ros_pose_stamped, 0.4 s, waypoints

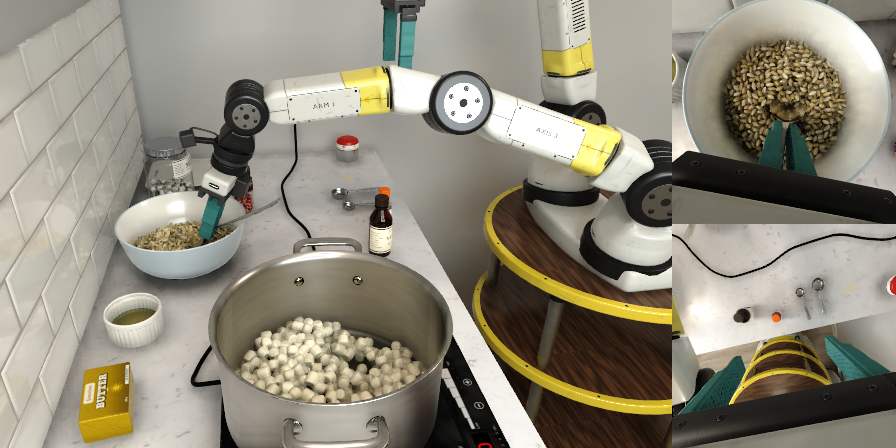R 503 -101 355, 0 0 -100, 0 -100 0, 110. L 884 17 81, 35 -12 -93, -34 -94 0, 8. Camera 787 968 607, -13 -86 -49, -99 15 0
right_pose: {position: {x: 0.5032, y: -0.1010, z: 0.3547}, orientation: {x: 1.000, y: 0.000, z: -0.001, w: 0.000}}
right_gripper: {position: 0.1100}
left_pose: {position: {x: 0.8841, y: 0.0172, z: 0.0812}, orientation: {x: 0.968, y: -0.170, z: 0.184, w: 0.031}}
left_gripper: {position: 0.0081}

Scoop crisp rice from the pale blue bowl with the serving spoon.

right_pose: {position: {x: 0.5033, y: -0.1009, z: 0.3547}, orientation: {x: 1.000, y: 0.000, z: 0.000, w: 0.000}}
left_pose: {position: {x: 0.9129, y: 0.0071, z: 0.0846}, orientation: {x: 0.949, y: -0.167, z: 0.263, w: 0.047}}
left_gripper: {position: 0.0000}
